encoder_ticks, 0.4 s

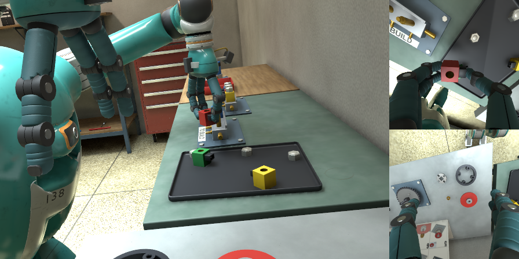R joints 17 133 29 101 -47 95 122, 408 -328 238, 0 0 -100, 0 100 0, 126, tips 0 -75 146, 12 74 147, -12 74 147. L joints 121 69 -72 115 -73 94 23, 444 148 109, 0 0 -100, 63 -78 1, 38, tips 0 28 145, 12 -28 146, -12 -28 146. Torso joints 386. Base. Camera 574 -616 317, -20 93 -30, 98 17 -13
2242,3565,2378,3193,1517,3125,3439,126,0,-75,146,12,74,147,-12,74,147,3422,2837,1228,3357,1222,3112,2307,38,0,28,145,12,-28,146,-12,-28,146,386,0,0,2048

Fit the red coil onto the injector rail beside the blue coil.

2241,3566,2378,3192,1517,3125,3439,126,0,-75,146,12,74,147,-12,74,147,3366,2969,1293,3381,1238,3153,1630,23,0,9,139,12,-11,141,-12,-13,142,386,0,0,2048
